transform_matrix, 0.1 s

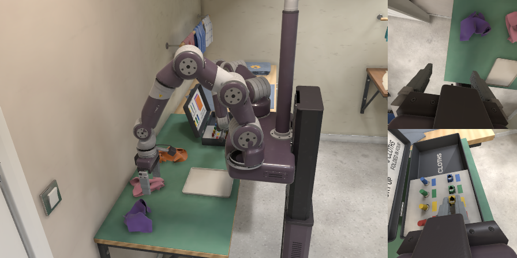R 246 -553 76, 2 -74 -68, -100 -3 1, 17. L 391 267 291, 0 0 -100, 0 -100 0, 94. Base. Camera -45 1204 1040, 24 -85 -47, -97 -24 -6
right matrix: 0.027 -0.999 0.020 0.246 -0.676 -0.033 -0.736 -0.553 0.737 0.007 -0.676 0.076; gripper: 0.017
left matrix: 1.000 0.000 -0.002 0.391 0.000 -1.000 0.000 0.267 -0.002 0.000 -1.000 0.291; gripper: 0.094
base: 0.000 0.000 0.000

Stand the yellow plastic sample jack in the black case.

right matrix: 0.027 -0.999 0.020 0.246 -0.676 -0.033 -0.736 -0.553 0.737 0.006 -0.676 0.073; gripper: 0.010
left matrix: 1.000 0.000 -0.001 0.391 0.000 -1.000 -0.001 0.267 -0.001 0.001 -1.000 0.291
